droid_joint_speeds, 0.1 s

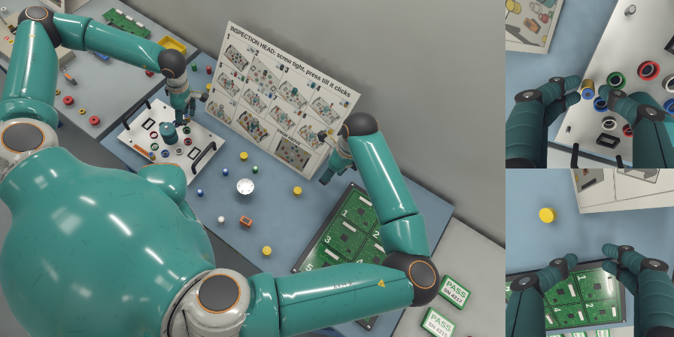R joints 74 65 -61 100 88 -91 59, 470 -255 100, 0 0 -100, 99 -15 0, 30, tips 0 -24 145, 12 23 147, -12 23 147. L joints 80 69 -81 116 -94 76 -92, 397 224 42, 0 1 -100, -92 -40 0, 21, tips 0 19 145, 12 -19 146, -12 -19 146. Torso joints 486. Base. Camera 36 -278 897, 36 24 -90, 59 -81 2

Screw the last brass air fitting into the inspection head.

[0.00, 0.00, 0.00, 0.00, 0.00, 0.00, 0.00, 0.77, 0.000, 0.000, 0.000, 0.000, 0.000, 0.000, 0.000, 0.000, 0.000, -0.08, -0.03, 0.10, -0.03, -0.01, 0.05, 2.12, 0.83, 0.000, 0.000, 0.000, 0.000, 0.000, 0.000, 0.000, 0.000, 0.000, 0.000, 0.000, 0.000, 0.00]
